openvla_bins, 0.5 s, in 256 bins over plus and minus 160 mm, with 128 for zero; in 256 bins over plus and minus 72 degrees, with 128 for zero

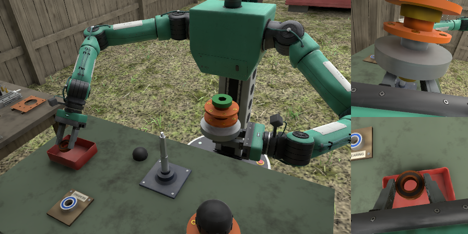R -414 100 991, -23 97 -4, -91 -20 37, 51. L 123 50 753, -94 -16 30, 33 -54 77, 35. Base. Camera 715, -4 -82 -57

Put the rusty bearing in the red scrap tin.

132 124 149 128 128 128 95 128 128 128 128 128 128 0 128 128 128
